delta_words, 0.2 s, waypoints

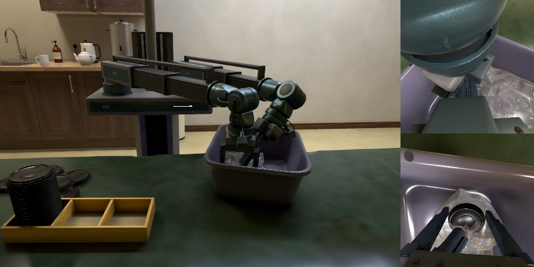R 113 390 663, 0 100 0, -98 0 20, 80. L 129 339 676, -57 79 -24, -39 0 92, 2. Camera 426, 0 35 94, 100 -1 0

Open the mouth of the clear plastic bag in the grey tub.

R down 14 tipaway 0 open 1 L down 14 tipaway 0 close 2
